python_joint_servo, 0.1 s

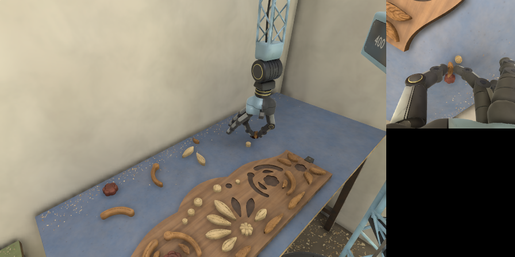R joints 58 70 0 114 -6 -5 -49, 332 -421 78, 2 0 -100, 100 -5 2, 11, tips 0 -18 176, 30 113 166, 0 16 178, -30 112 167. Torso joints 850. Base. Camera 404 424 661, 20 -80 -56, -98 -21 -4
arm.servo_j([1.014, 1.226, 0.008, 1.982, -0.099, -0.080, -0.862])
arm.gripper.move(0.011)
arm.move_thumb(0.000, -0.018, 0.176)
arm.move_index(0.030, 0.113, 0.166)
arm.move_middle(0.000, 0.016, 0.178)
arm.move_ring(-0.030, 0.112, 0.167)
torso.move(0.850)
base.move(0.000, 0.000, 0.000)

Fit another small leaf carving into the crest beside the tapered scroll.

arm.servo_j([1.012, 1.228, 0.037, 2.085, 0.143, -0.191, -0.697])
arm.gripper.move(0.000)
arm.move_thumb(0.000, -0.015, 0.175)
arm.move_middle(0.000, 0.011, 0.177)
